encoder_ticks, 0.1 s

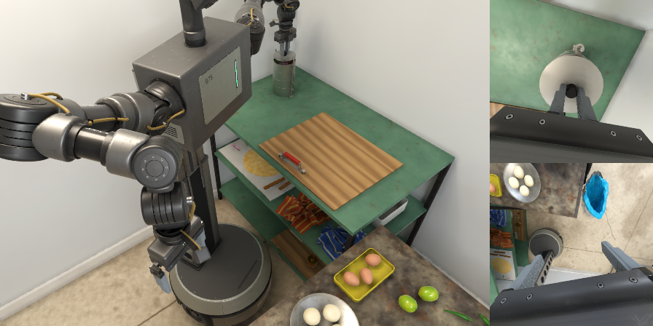R joints -10 123 9 117 -71 28 128, 372 -515 465, 0 0 -100, 0 -100 0, 110. L joints 72 119 -117 63 -54 26 17, -60 825 238, 0 0 -100, 39 92 0, 21. Torso joints 925. Base. Camera 722 -780 1163, -40 60 -70, 85 52 -4
1929,3453,2156,3382,1239,2361,3502,110,2870,3407,717,2767,1433,2343,2245,21,925,0,0,2048

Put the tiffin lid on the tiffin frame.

1929,3452,2155,3381,1239,2360,3501,110,2904,3399,674,2759,1453,2335,2251,13,925,0,0,2048
